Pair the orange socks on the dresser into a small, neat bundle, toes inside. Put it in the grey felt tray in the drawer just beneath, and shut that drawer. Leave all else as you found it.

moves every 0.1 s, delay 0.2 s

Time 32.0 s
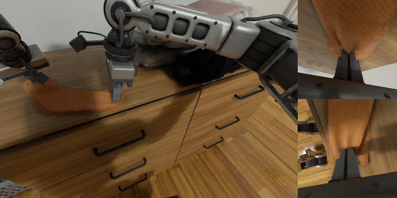C545 R477569318477597493468499595002e560531316 L405569341461582542428501431002e382531262

R499505498499499500530 L499504499498499499530
R499505498499499500540 L499504499498499499540
R499505499499500499537 L499504500499500500523
hold
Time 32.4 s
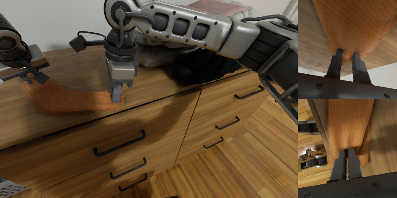C545 R477569317476597492468500595020e560531316 L405569341461583541428501430035e382531262

R500503500 L499503499
R500501500500500500500 L499501499
R500497500 L499497500
R500491500 L499492500499502500500
R500478500 L501486500495511500500
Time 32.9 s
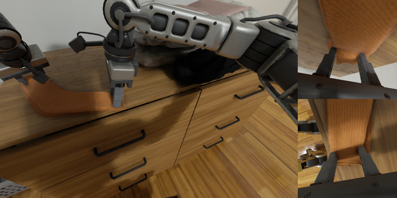C545 R477569317477597492468500595042e560531316 L405569341461583541428500431042e383530262

R503467500501500500497 L502481500491521500500
R518466500507500500500 L502483500488528500500
R534471501514500500500 L502487501486532500503
R545478501518500501500 L503492501485534500500e501491500
